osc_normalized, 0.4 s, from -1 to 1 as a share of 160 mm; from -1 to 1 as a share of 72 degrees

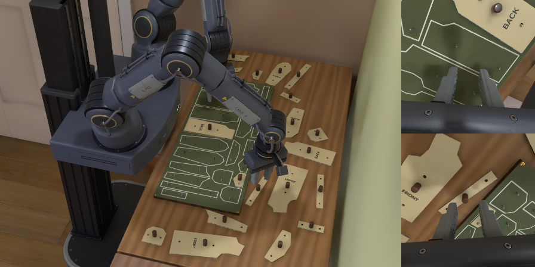R 493 -174 75, -8 10 -99, -75 -66 0, 30. L 283 142 74, 0 0 -100, -92 -39 0, 30. Base. Camera 612 -1298 1294, -19 71 -68, 97 26 0

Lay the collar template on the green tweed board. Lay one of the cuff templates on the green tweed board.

[0.431, -0.209, 0.001, -0.033, -0.026, -0.001, 0.46, -0.037, 0.632, -0.002, -0.002, 0.002, 0.158, 0.46, 0.000, 0.000, 0.000]
